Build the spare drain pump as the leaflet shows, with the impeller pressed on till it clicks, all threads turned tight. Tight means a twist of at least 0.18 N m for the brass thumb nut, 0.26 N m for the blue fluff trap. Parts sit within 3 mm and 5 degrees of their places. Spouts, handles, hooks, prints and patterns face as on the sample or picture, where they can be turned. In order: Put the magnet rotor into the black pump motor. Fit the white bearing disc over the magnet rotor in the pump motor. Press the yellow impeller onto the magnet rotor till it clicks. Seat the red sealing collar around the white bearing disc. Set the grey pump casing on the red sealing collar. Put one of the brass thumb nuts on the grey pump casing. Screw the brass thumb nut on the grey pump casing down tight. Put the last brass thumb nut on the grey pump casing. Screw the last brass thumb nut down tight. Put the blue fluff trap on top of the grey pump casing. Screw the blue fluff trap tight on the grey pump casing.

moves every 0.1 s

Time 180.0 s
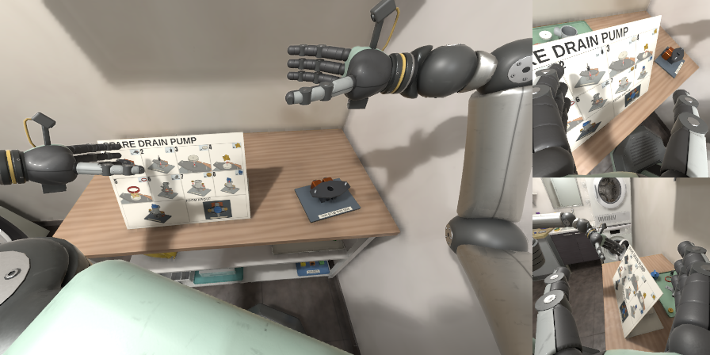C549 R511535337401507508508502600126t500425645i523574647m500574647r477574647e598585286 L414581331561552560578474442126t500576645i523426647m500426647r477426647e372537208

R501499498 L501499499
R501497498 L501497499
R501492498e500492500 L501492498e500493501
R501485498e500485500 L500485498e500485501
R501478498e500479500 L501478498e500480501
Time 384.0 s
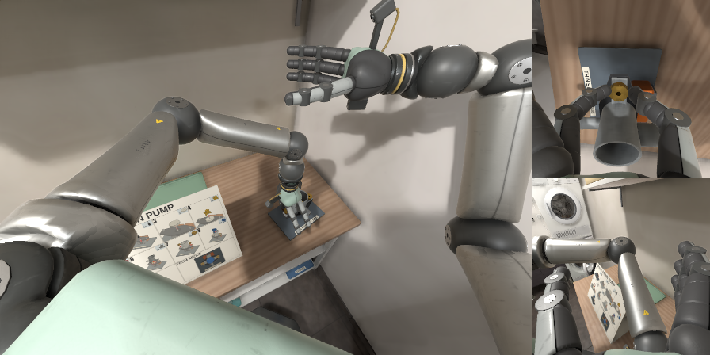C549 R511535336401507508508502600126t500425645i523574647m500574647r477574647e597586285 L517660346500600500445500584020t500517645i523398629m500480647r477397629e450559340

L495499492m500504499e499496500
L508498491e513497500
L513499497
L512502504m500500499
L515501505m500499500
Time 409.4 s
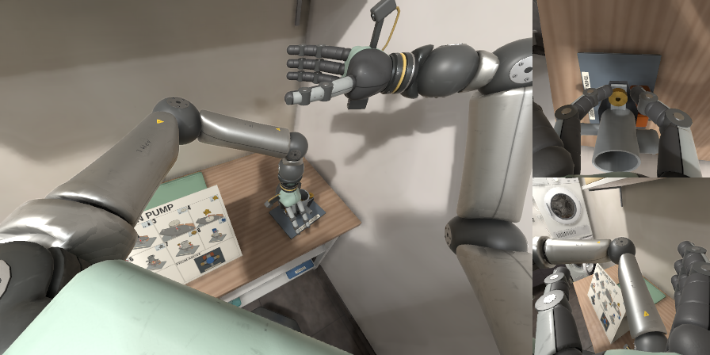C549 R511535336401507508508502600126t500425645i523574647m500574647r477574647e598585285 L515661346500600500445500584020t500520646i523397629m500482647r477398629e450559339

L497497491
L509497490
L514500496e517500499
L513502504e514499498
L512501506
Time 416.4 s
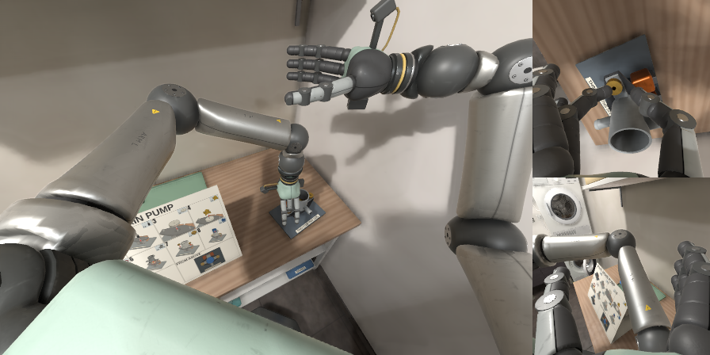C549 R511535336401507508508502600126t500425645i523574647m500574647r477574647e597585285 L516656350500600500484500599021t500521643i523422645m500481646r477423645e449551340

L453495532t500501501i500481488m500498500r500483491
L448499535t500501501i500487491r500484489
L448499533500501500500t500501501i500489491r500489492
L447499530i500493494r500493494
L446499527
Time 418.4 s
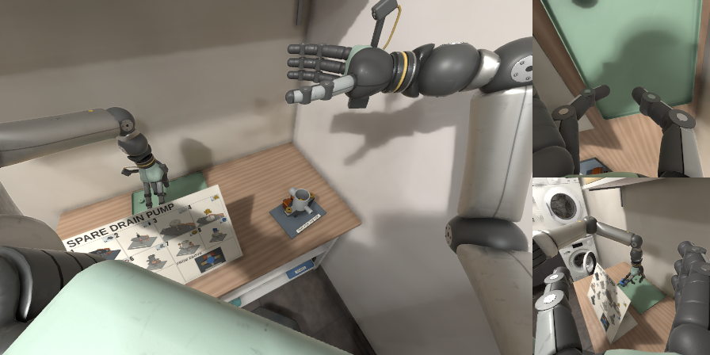C549 R511534336401507508508502600126t500425645i523574647m500574647r477574647e598585285 L393653363500600500490500600026t500523645i523397629m500478647r477397629e371551299

L453500464500501500500
L456503463
L461506466
L470508472
L478509478
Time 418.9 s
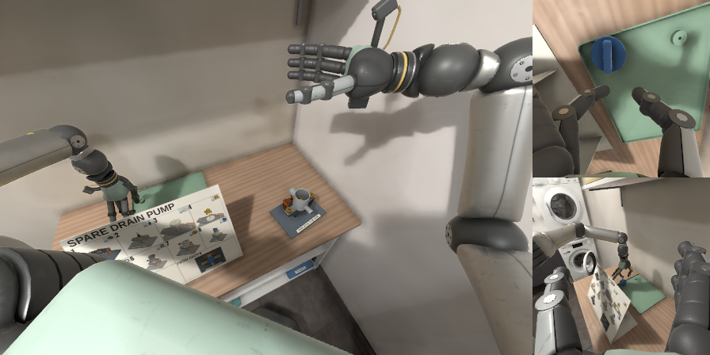C549 R511534337401507508508502600126t500425645i523574647m500574647r477574647e599585285 L371656346500600500491501600026t500523645i523397629m500478647r477397629e362558278

L486507484
L492504489
L496501494e500497499
Le500495503
L500499499
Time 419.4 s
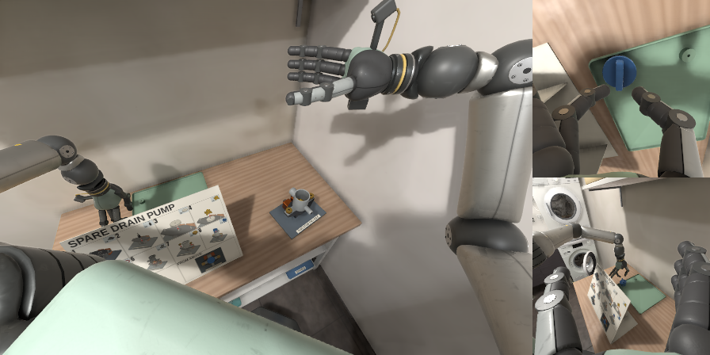C549 R511535337401507508508502600126t500425645i523574647m500574647r477574647e599586285 L366659341500600500491500600026t500523645i523397629m500478647r477397629e360558274

hold
hold
hold
hold
L502499499
hold
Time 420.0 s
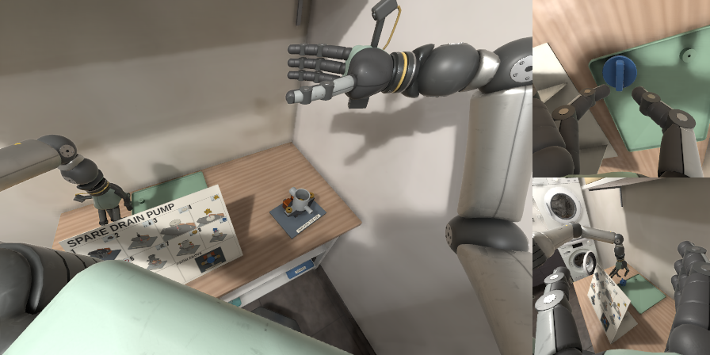C549 R511535337401507508508502600126t500425645i523574647m500574647r477574647e599585285 L366659341500600499491501600026t500523645i523397629m500478647r477397629e360558274

L502498498
L501498498
hold
hold
L501508498500498500500
L501516497500496500500
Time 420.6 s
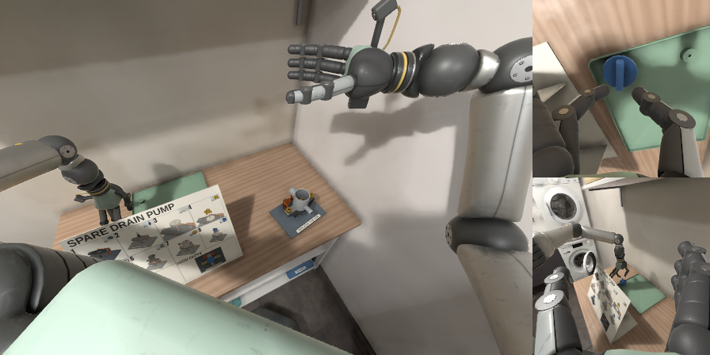C549 R511535337401507508508502600126t500425645i523574647m500574647r477574647e599585285 L367660341500600499490501599026t500523645i523397629m500478647r477397629e360558274

L501521497
L501522498501498501500
L500518499
L501512499
L501505498
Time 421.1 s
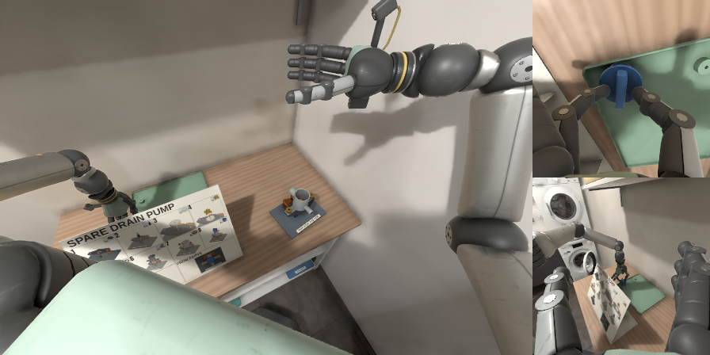C549 R511535337401507508508502600126t500425645i523574647m500574647r477574647e599585285 L367671340499600500487500599026t500523645i523397629m500478647r477397629e362557278

hold
hold
Lt500496500m500504500
L500499499t500495500m500506500
Lt500495500m500506500
Lt500495500m500506500
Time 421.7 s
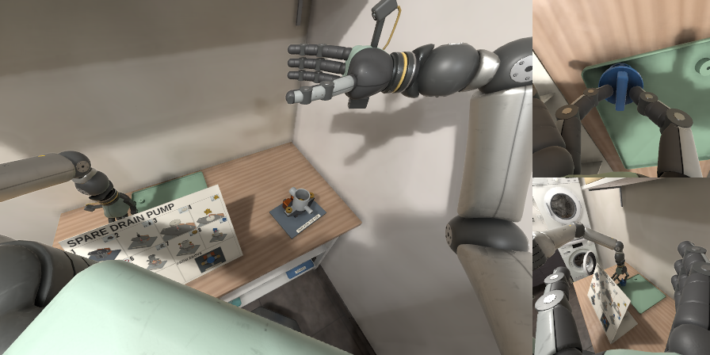C549 R511535337401507508508502600126t500425645i523574647m500574647r477574647e599585285 L367671340499600500487500599018t500519645i523397629m500483647r477397629e362557279

Lt500495500m500506500
Lt500495500m500506500
Lt500495500m500506499
Lt500496499m500508497
Lt500487494i500503502m500522489r500505504
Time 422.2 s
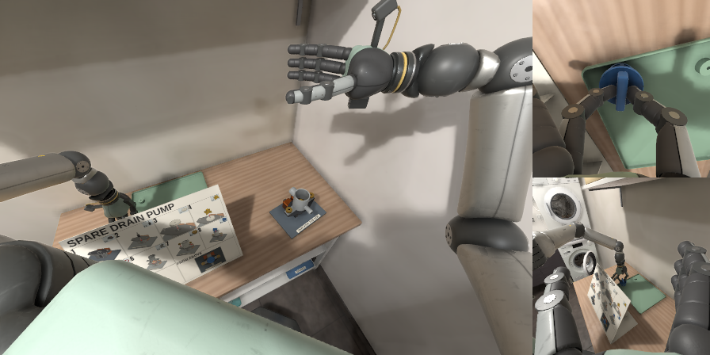C549 R511535337401507508508502600126t500425645i523574647m500574647r477574647e598585285 L367671340499600500487500599008t500514645i523397629m500488647r477397629e362557279

Lt500478488i500506505m500534479r500506505
Lt500475486i500506505m500537476r500506505
Li500506505m500537476r500506505
Li500506505r500506505
Li500507505r500507505
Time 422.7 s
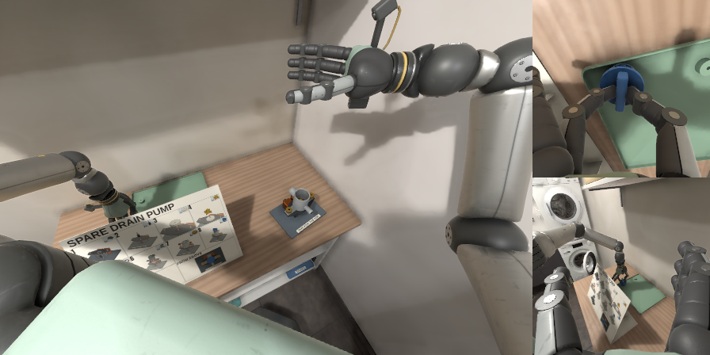C549 R511535337401507508508502600126t500425645i523574647m500574647r477574647e599585285 L367671340499600500487500599005t500512644i523406636m500489646r477406636e361557279

Li500507505r500507504
R501497498e500497500 L501497499r500507504e501496504
R501491498e500490500 L501490499i500504503r500507504e501490504
R501482498e499482501 L501482499r500507504e501483503
R501476498e499477502 L501475499i500501500r500507504e501479502
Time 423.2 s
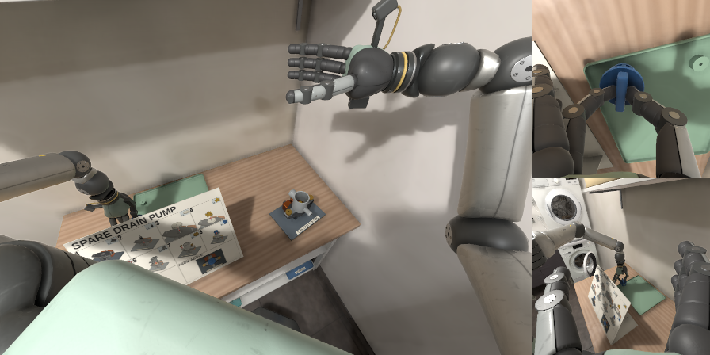C549 R511534336401507508508502600126t500425645i523574647m500574647r477574647e599586285 L367671340499600500487500599005t500512644i523413641m500489646r477417643e362558278

R501474498e499475502 L500473497i500499499e500479501
R501475498e500476502 L500474498e500479501
R501478498e500479501 L501478499e501480503
R501482498e500482500 L501482498e501482504
R501487498e499485498 L501486500e502483506
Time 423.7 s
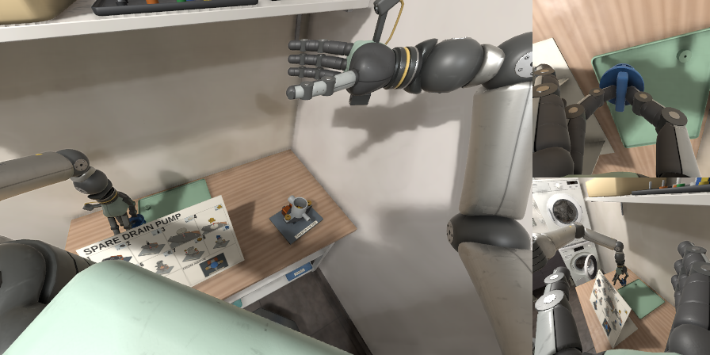C549 R511533337401507508508502600126t500425645i523574647m500574647r477574647e599585286 L367670340499600500487500599005t500512644i523416643m500489646r477421645e361558278

Re499492498 L501493499e502488507
hold
hold
hold
hold
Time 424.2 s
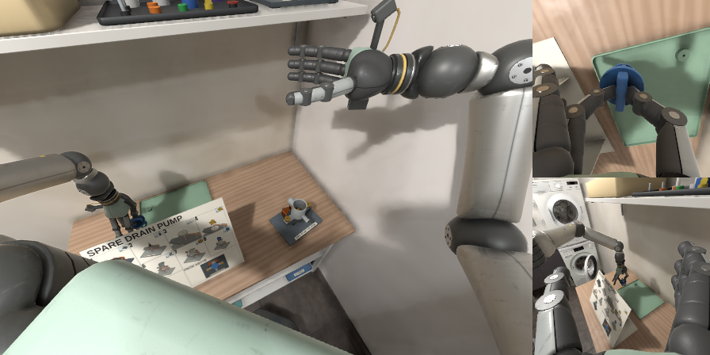C549 R511535336401507508508502600126t500425645i523574647m500574647r477574647e598586285 L367672340499600500487500599005t500512644i523416643m500489646r477421645e362557279

L507496504
L516494512500498500500
L527491521500497500500
L534489527500496500500
L542486534500495500500
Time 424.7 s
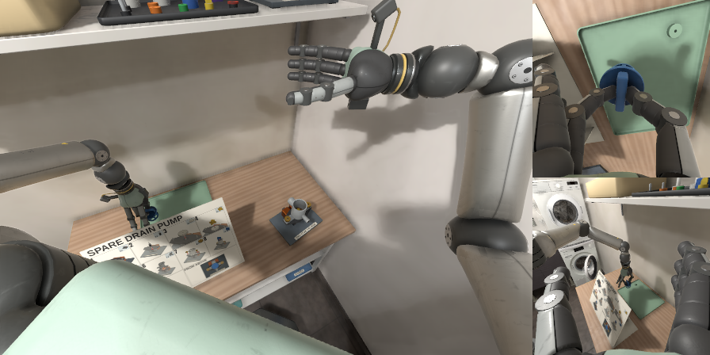C549 R512535337401507508508502600126t500425645i523574647m500574647r477574647e599585285 L379668351499600500482500598005t500512644i523416643m500489646r477421645e365556287

L546485537500495500500
L550485537500494499500
L551485534500494499500
L553485532500494500500e531494542
L554485529500494500500e533493541
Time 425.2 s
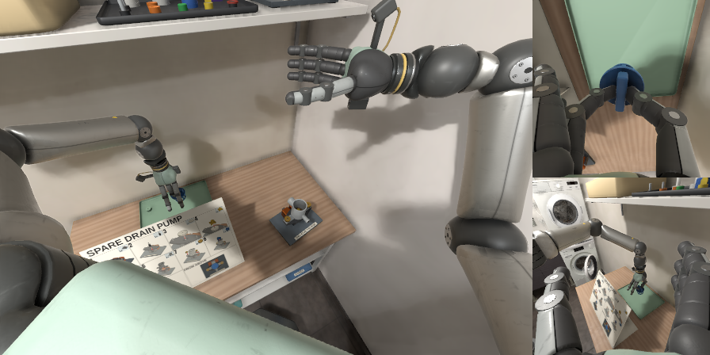C549 R511535336401507508508502600126t500425645i523574647m500574647r477574647e598585285 L406661370500600500471500596005t500512644i523416643m500489646r477421645e378554308

L556485526500494500500e536493537
L557487523500493500500
L560487520500493500500
L560488515500493500500
L562488510501493500500
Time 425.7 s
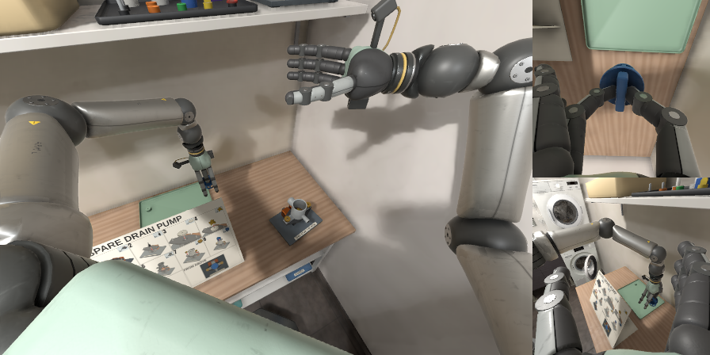C549 R511535336401507508508502600126t500425645i523574647m500574647r477574647e598585285 L437654382500600500459500591005t500512644i523416643m500489646r477421645e397552326

L561488506501493500500
L563489502500494500500
L563491498500494500500
L563492493500493499500e545495516
Re500499500 L563492489500493499500e547490514
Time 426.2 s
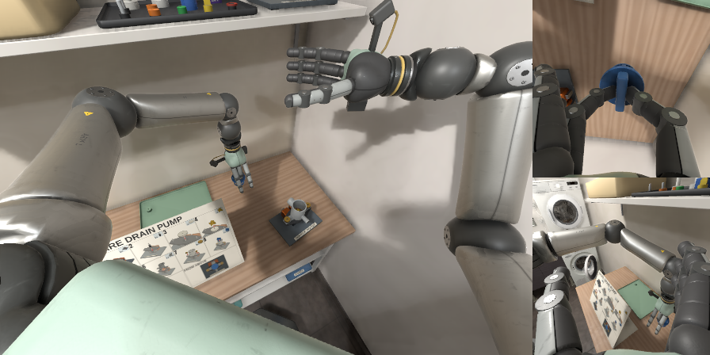C549 R511536336401507508508502600126t500425645i523574647m500574647r477574647e598587284 L471652382500600500447500585005t500512644i523416643m500489646r477421645e418553335

L562492485500493500500e546493511
L560494482500493500500e545496508
L562492480500494499500e546492506
L558495476500494500500
L557497472500494500500
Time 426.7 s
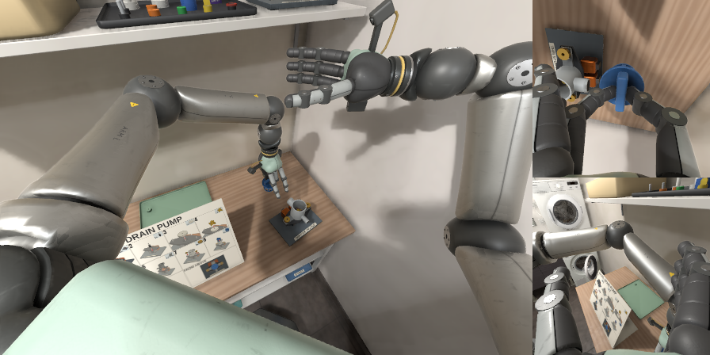C549 R511536336401507508508502600126t500425645i523574647m500574647r477574647e597586284 L500649373500600500438500579005t500512644i523416643m500489646r477421645e441548339

L555498471500494500500e546498498
L551500471500495500500e545496496
L545503472500495500500e539503495
L536507475500496499500
L526509480500497499500
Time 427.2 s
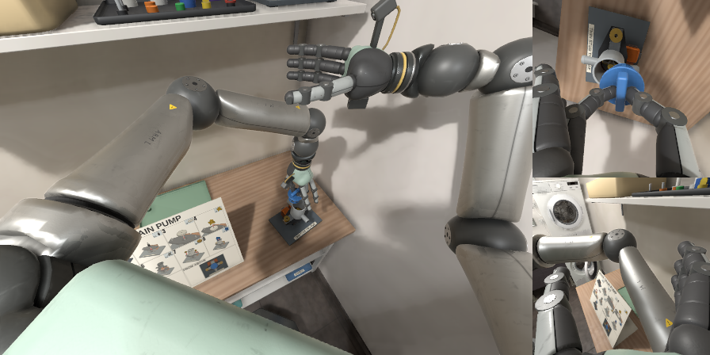C549 R511535336401507508508502600126t500425645i523574647m500574647r477574647e597585285 L527649358500600500431500572005t500512644i523416643m500489646r477421645e461548338

L517507487
L510505491500499500500
L505502495
hold
hold
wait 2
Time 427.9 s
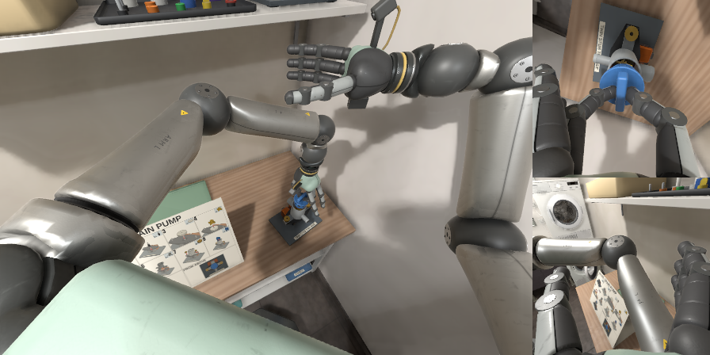C549 R511535336401507508508502600126t500425645i523574647m500574647r477574647e597585285 L532652355500600500429500571005t500512644i523416643m500489646r477421645e467551336

hold
L497499499
hold
hold
hold
L499505500500498500500
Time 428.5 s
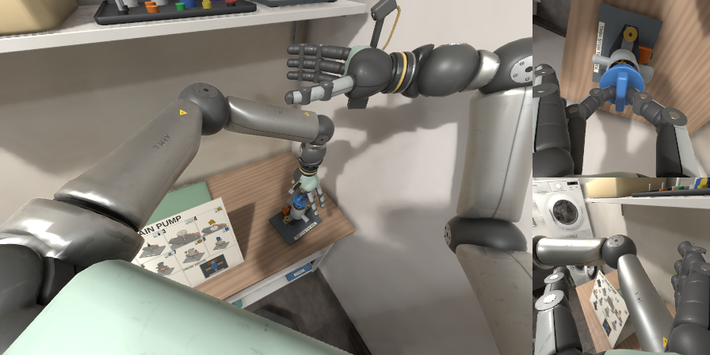C549 R511535336401507508508502600126t500425645i523574647m500574647r477574647e597585285 L532652355500600500429500571005t500512644i523416643m500489646r477421645e466551337

L499512501500497500500
L499517501
L499517499
L499514498
L499510498
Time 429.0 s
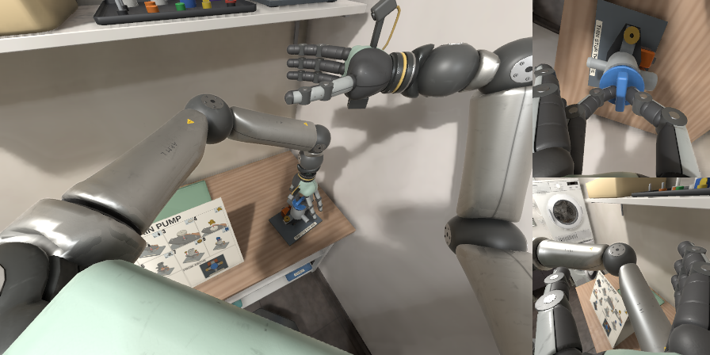C549 R511535336401507508508502600126t500425645i523574647m500574647r477574647e597585285 L532660356499600500428500569005t500512644i523416643m500489646r477421645e468556336

L499505499
hold
hold
hold
L499500498500513500500
L499500498500527500500
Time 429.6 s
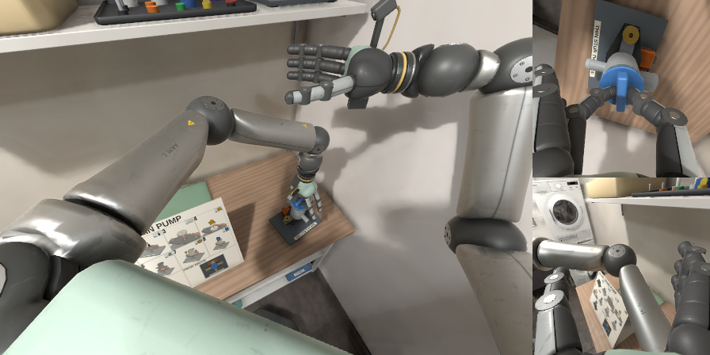C549 R511535336401507508508502600126t500425645i523574647m500574647r477574647e597585285 L531661356500600499433500574005t500513644i523416643m500490646r477421645e468556336

L499500498501539500500e508488499
L499500498501546500500
L498500498500549500500
L498500498500549500500
L498500499500550500500
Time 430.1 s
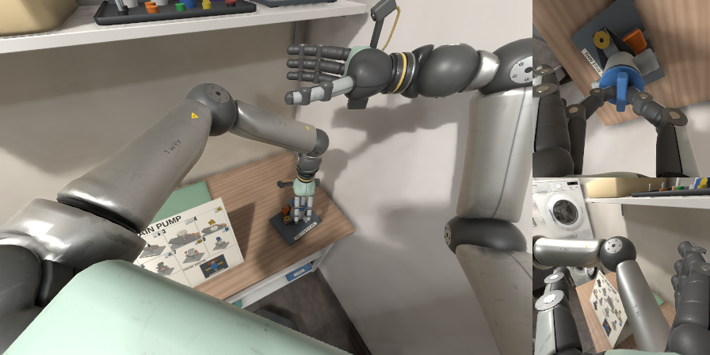C549 R511535336401507508508502600126t500425645i523574647m500574647r477574647e597585285 L531661356500600499500501600005t500513644i523416643m500490646r477421645e471550335

L498500499501549500500e509493496
L498500499501549500500e505499498
L498500499500549500500e505502498
L498500499500549500500e503504499
L498500499501550500500e501505500
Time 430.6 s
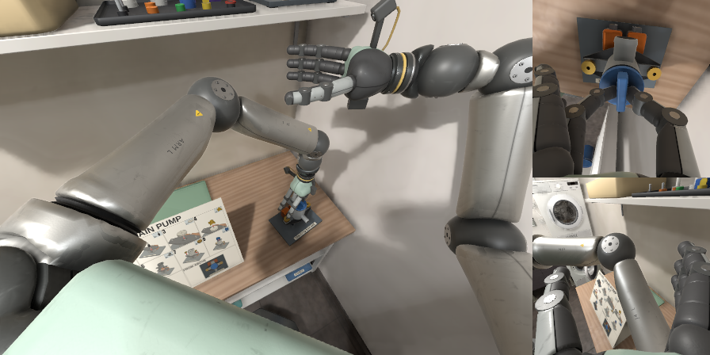C549 R511535336401507508508502600126t500425645i523574647m500574647r477574647e597585285 L531662357499600499580501561005t500513644i523416643m500490646r477421645e473547335

L498500499501549500500e501503500
L498500500500549500500e502502500
L499500500500549500500e502502500
L499500500500549500500e504501499
L499500500500549500500e504501499
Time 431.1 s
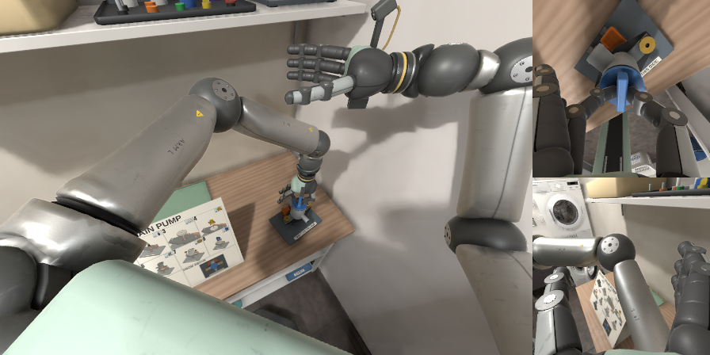C549 R511535336401507508508502600126t500425645i523574647m500574647r477574647e597585285 L531662357499600500596501473005t500513644i523416643m500490646r477421645e473547334

L499500500500548499500e500505500
L499500500500548499500
L499500500500549500500
L499500499500550500500
L500500499500547500500
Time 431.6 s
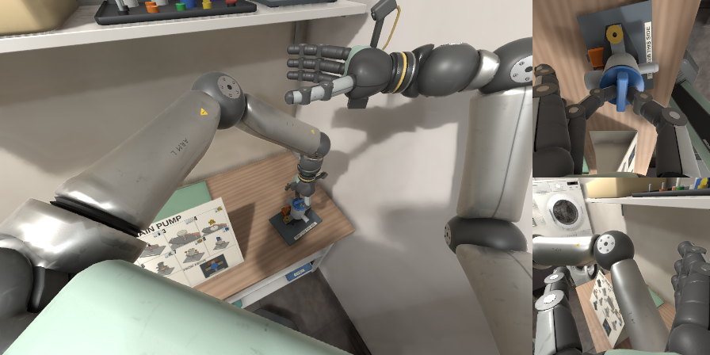C549 R511535336401507508508502600126t500425645i523574647m500574647r477574647e597585285 L532662357499600500528500404005t500513644i523416643m500490646r477421645e476544333

L500500499500536500500e511490494
L499500499500523499500e514487492
L499500499500511499500
hold
hold
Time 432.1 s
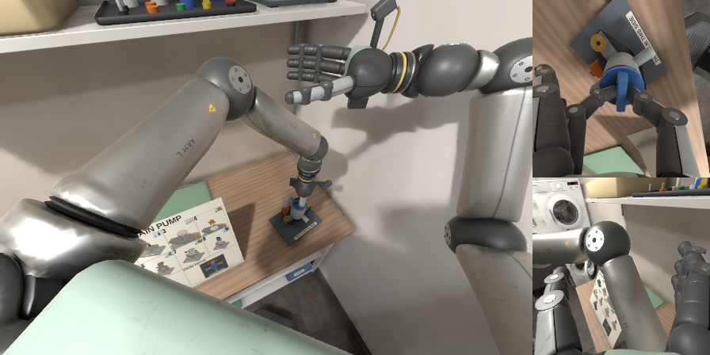C549 R511535336401507508508502600126t500425645i523574647m500574647r477574647e597585285 L532662357499600500490500401005t500513644i523416643m500490646r477421645e480538331

hold
Lt500487494i500498499m500520490
L499499500t500499500i500499500m500501500
Lt500501500m500499500
L499498499500498500500
L499498499500490500500t500500499i500501500
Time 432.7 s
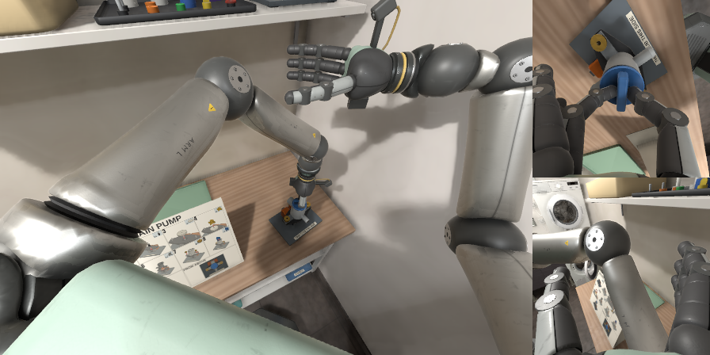C549 R511535336401507508508502600126t500425645i523574647m500574647r477574647e597585285 L532662357499600500491500400010t500515645i523415643m500488647r477421645e480538331

L499498499500481500500t500501499i500499500m500499499r500498499
L500498499500477500500t500505500i500497498m500494500r500495497
L499498499500477500500t500510500i500489493m500489500r500487492
L499499499500477500500t500513500i500489492m500488500r500486492
L499499499500477500500t500513500i500490493m500488500r500487491
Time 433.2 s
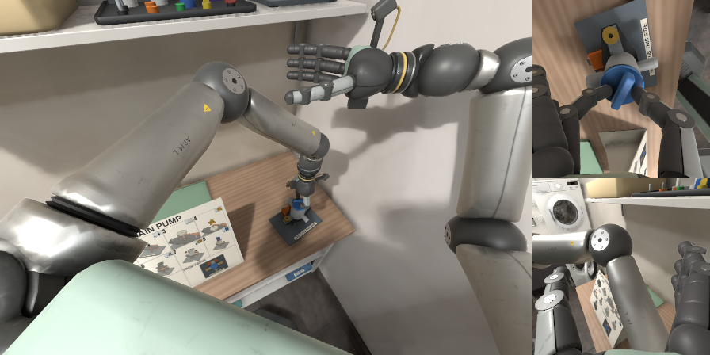C549 R511535336401507508508502600126t500425645i523574647m500574647r477574647e597585285 L532661357499600500530500405027t500523645i523407637m500479647r477410639e477541332

L500499499500477500500t500512500i500495496m500489500r500489492e495514504
L500500499500477500500t500512500i500495496m500489500r500495496
L499500499500477500500t500512500i500496497m500489500r500493493
L499499500500476500500i500496497m500491500r500496496
L499499500500473500500t500505500i500496496r500496497
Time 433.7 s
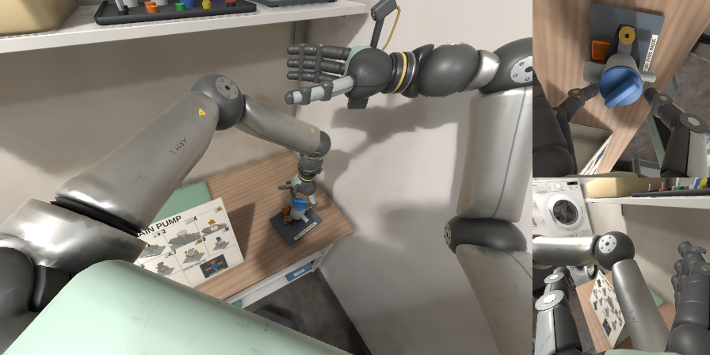C549 R511535336401507508508502600126t500425645i523574647m500574647r477574647e597585285 L532661357499600500568500427058t500539645i523402633m500463647r477401632e474546334

L498499499500469500500i500496496r500498498
L498499499500460500500r500496496
L498499500500453500500r500498498
L498500500500450500500
L498500499500449500500
